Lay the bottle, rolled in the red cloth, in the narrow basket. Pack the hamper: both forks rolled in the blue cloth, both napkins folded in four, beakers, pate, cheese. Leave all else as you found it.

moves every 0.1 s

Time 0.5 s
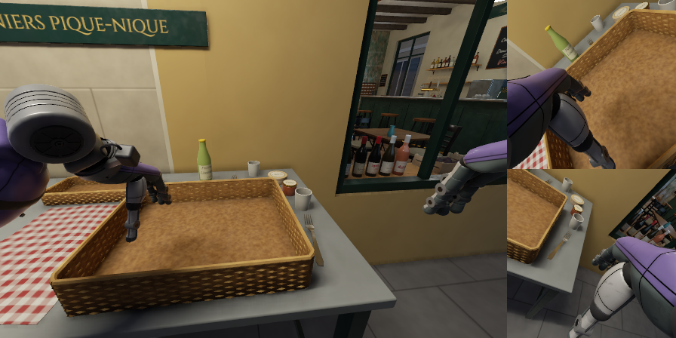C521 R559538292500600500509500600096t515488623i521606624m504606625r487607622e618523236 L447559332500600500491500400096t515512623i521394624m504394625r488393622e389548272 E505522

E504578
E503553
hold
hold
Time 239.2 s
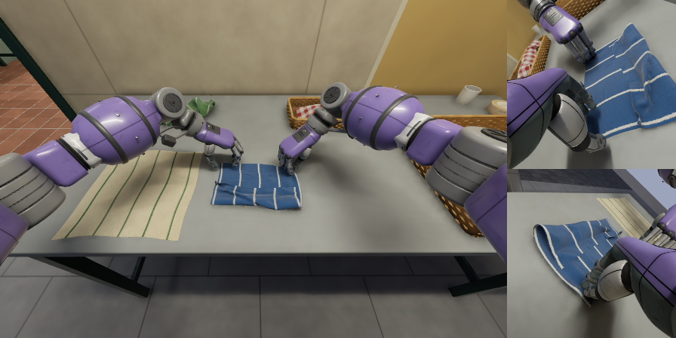C548 R526611346499600499407498463000t515545624i523552626m505547625r487547621e575550293 L476608349503600500402503481042t515482624i521425625m504425625r487424622e411557286 E500549

L499500499500482500500
L499500499500482501500
L499499499499482500500
L499499499500482500500
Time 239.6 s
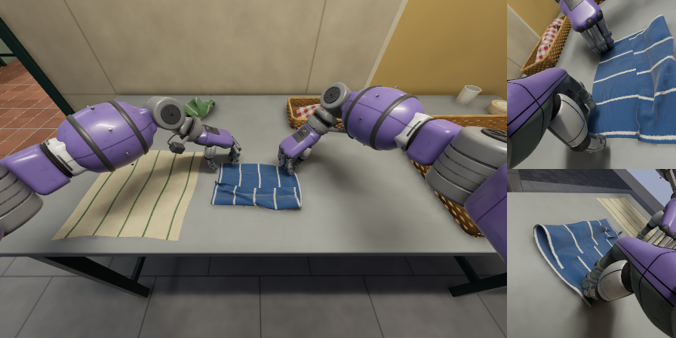C548 R526611346499600499407498463000t515545624i523552626m505546625r487547621e575550293 L476608349503600500410503456042t515482624i521425625m504425625r487424622e406556282 E500549

L499500499500482500500
L500500499500482500500
L500499499499482500500
L499499499499482500500
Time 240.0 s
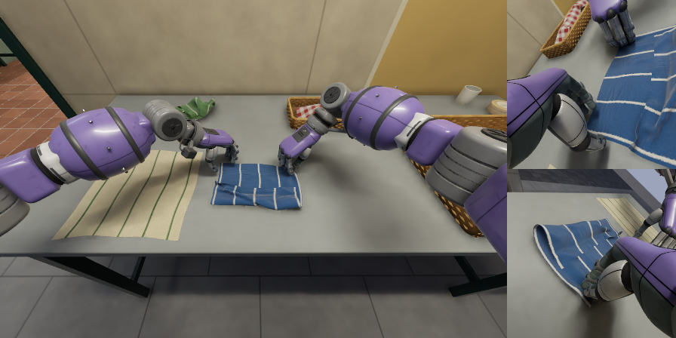C548 R526611346499600499407499463000t515545624i523552626m505546625r487547621e575550293 L475608348502600501425502433042t515482624i521425625m504425625r487424622e403556280 E500549

L499499499500482500500e497498498
L499499498500482501500
L500499499500482501500
L500500499500482500500
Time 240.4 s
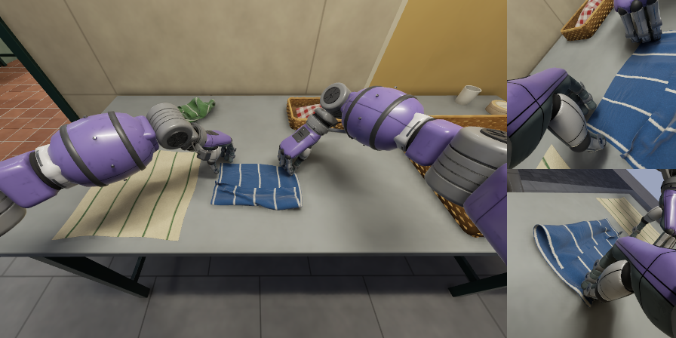C548 R526611346499600499407499463000t515545624i523552626m505546625r487547621e575550293 L475607348501600501443502418042t515482624i521425625m504425625r487424622e403556280 E500549

L499499499500481500500
L499499499499482500500
L500499499500482500500
L500499499500482500500
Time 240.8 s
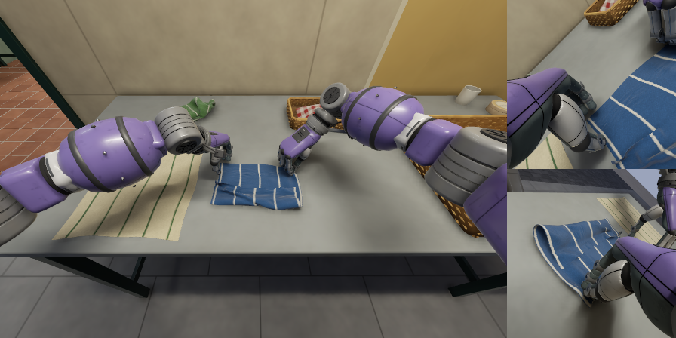C548 R526611346499600499407499463000t516545624i523552626m505546625r487547621e575550293 L475607347501600501467501406042t515482624i521425625m504425625r487424622e405559280 E500549

L499500499500482500500
L499500499500482501500
L499499499500483501500e510502506
L500499500500489500500
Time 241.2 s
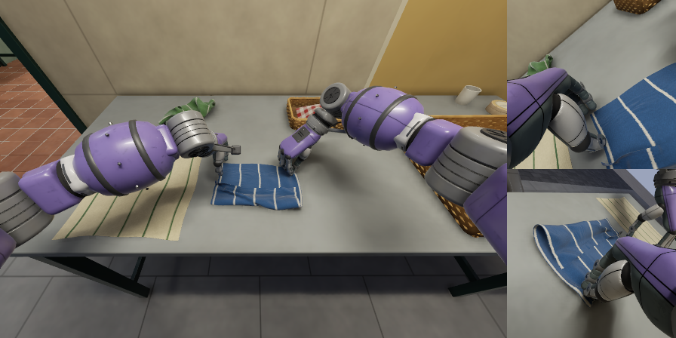C548 R526611346499600499407499463000t516545624i523552626m505546625r487547621e575550293 L474607347500600501497501400042t515482624i521425625m504425625r487424622e408561282 E500549

L500500500
hold
hold
L502504501
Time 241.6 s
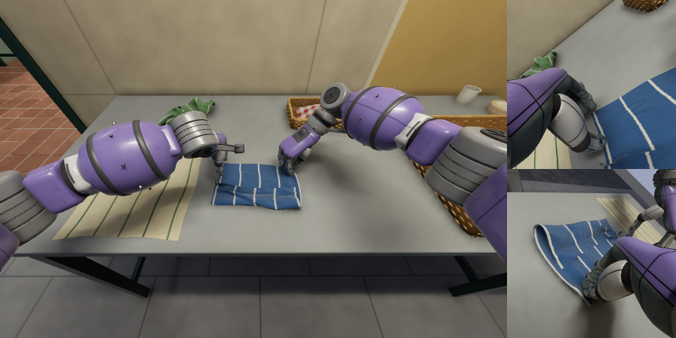C548 R526611346499600499407499463000t516546624i523552626m505546625r487547621e575550293 L474607347500600502500502400042t515482624i521425625m504425625r487424622e409561282 E500549

L503508503
L503510504
L502510504
L501508502
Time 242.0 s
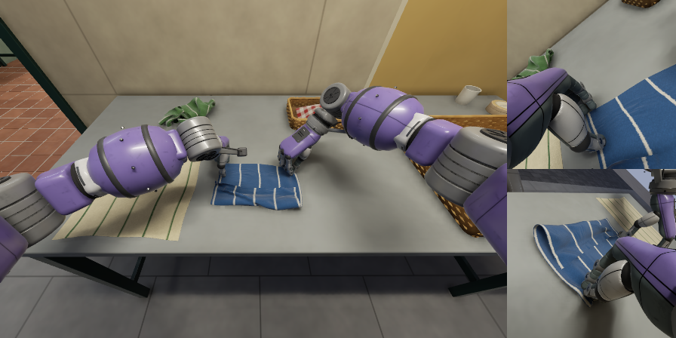C548 R526611346499600499407499463000t516546624i523552626m505546625r487547621e575550293 L475611348500600501500501400042t515482624i521425625m504425625r487424622e411563282 E500549

L501506500
L500505500
L500505500
L500503500
hold
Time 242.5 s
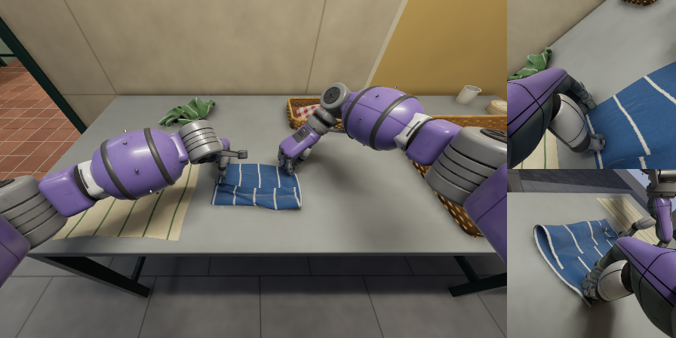C548 R526611346499600499407499463000t516546624i523552626m505546625r487547621e575550293 L476612349500600502500502400042t514482624i521425625m504425625r487424622e411564282 E500549

hold
Lt501499500i500501500r500504500
Lt502483497i500509498m500504499r500506500
Lt503468491i499518496m500509498
Lt505460485i499522494m500513497r500503500
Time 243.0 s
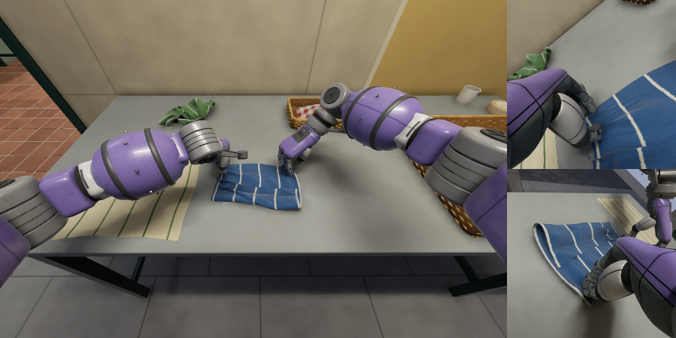C548 R526611346499600499407499463000t516546624i523552626m505546625r487547621e575550293 L476613348500600501500501400010t516460619i520438623m504431624r487430622e411564282 E500549

R500500500 Lt504470486i499519494m500512497r500505500
Lt501488495i500510497m500509498r500507500
Lt498524509i501492503m500496503r500502500
Lt498524509i501492503
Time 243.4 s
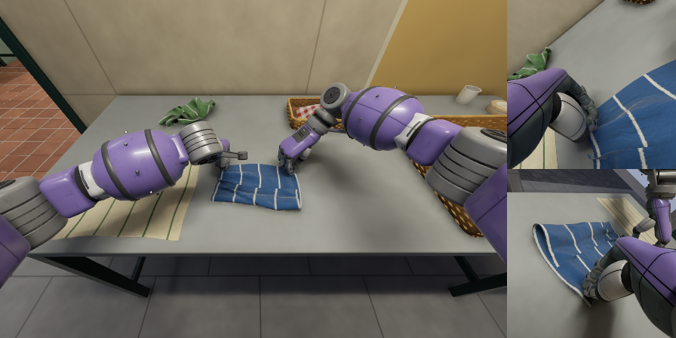C548 R526611346499600499407499463000t516546624i523552626m505546625r487547621e575550293 L476613348500600502500502400000t517452617i521441623m504440622r487435622e411564282 E500549

Lt498518507i500494503m500496503r500501500
Li500498502r500501500
Lt500498500i500499500r500505500
Lt500492498i500502499m500501499r500505500
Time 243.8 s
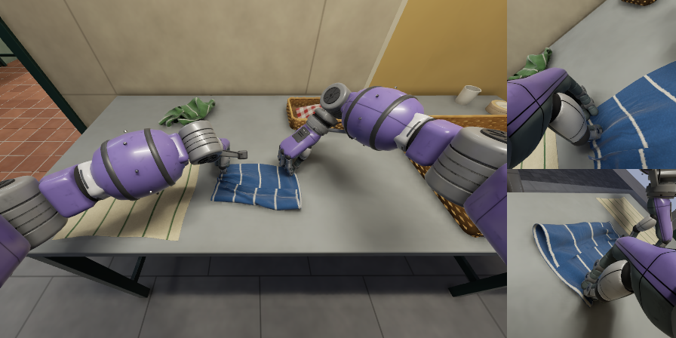C548 R526611346499600499407499463000t516546624i523552626m505546625r487547621e575550293 L476613349500600502500502400015t515467623i521437625m504436625r487437622e411564282 E500549

hold
Lt500495499m500501500
Lt500499500
Lt500510502i500497501m500499501r500495500
Li500497502
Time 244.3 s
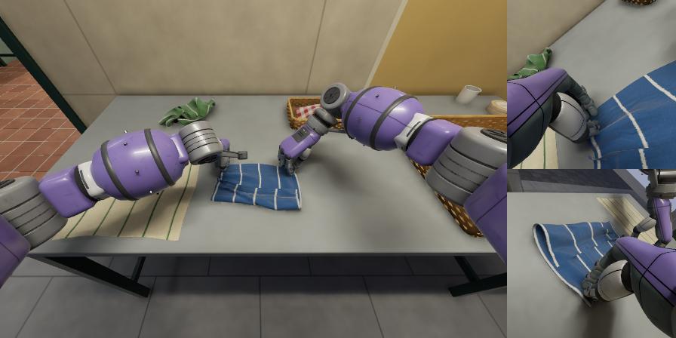C548 R526611346499600499407499463000t516546624i523552626m505546625r487547621e575550293 L476613349500600502500502400007t515461622i521439624m504438624r488440622e411564282 E500549

Lt500508502i500496502m500498502
R500498500 L500499500t500505502r500499500
R500496500 L499497500t499504501i501496501m500498501
R500494500 L500494500
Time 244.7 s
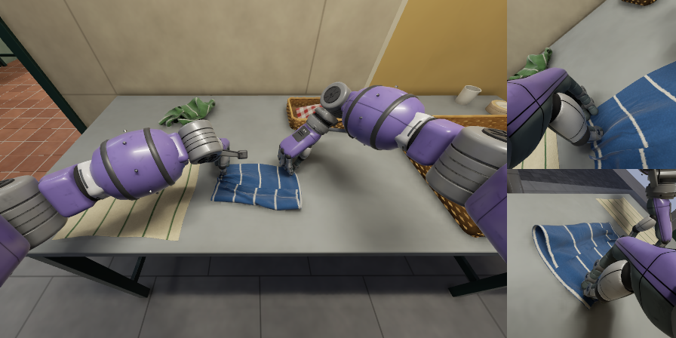C548 R526611345499600499407499463000t516546624i523552626m505546625r487547621e576550293 L476612348500600502500502400019t515470624i521436626m504436626r487435622e411564282 E500549

R500494500 L500492500t500502500m500498500r500499500
R500494500 L500490500t500506500i500494499m500493499r500493500
R500493500 L500488500t500509500i499491499m500491499r500490500
R500493500 L500487500
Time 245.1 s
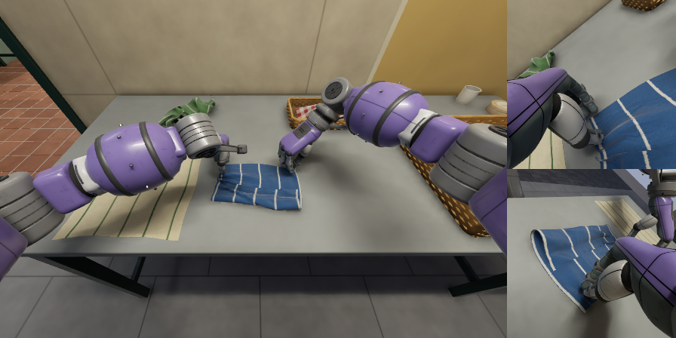C548 R526608345499600499407499463000t516546624i523552626m505546625r487547621e576549293 L476608348500600502500502400028t515475625i521431626m504431625r487431622e411562282 E500549

R500493500t500502499i498495499m499503500r500504500 L500488500
Ri498496499 L500492500i500499500
Rt499499499i499497499m499503500 L500497500
Rt499499499i500498499
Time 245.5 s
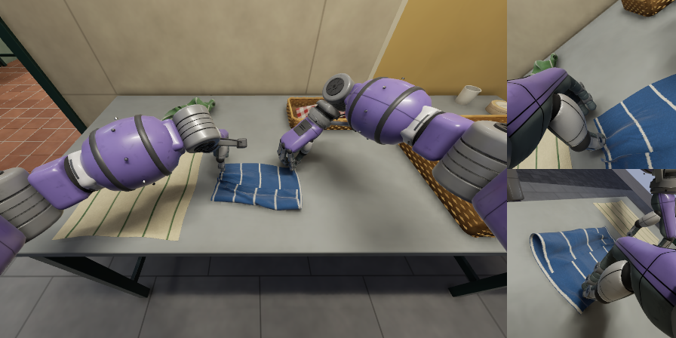C548 R526606345499600499407499463000t515543625i521552626m504549625r487550621e577548293 L476604348500600502500502400040t515481624i521425625m504426625r487425622e411561283 E500549

Rt500502499
R500500500i500501500
Rt501505499i500501500
Rt501504499
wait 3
R500500500500501500500t501500500i500504501m500503501r500503501 L501500500500508500500t500506500i500495500m500494500r500494500e495495500
R499500500500502500500t500486501i502517503m500511501r500511502 L501501501500515500500t500511500i500489500m500489500r500489500
